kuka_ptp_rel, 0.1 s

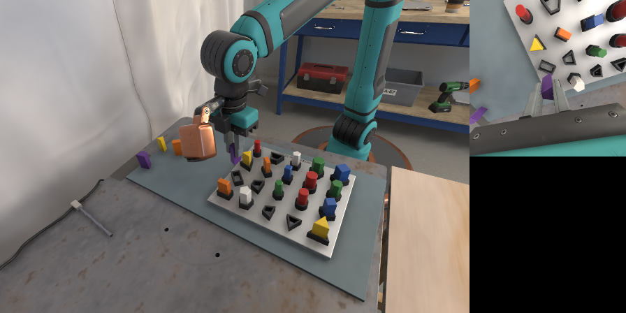R joints 15 5 104 0 71 -13, 672 -162 870, 1 -1 -100, 3 100 -1, 18. Camera 1021 135 1244, -58 -49 -65, -61 79 -6

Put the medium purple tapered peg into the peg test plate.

PTP_REL {A1 -0.71, A2 0.09, A3 1.17, A4 0.04, A5 -1.23, A6 -1.12}
GRIP(0.0)
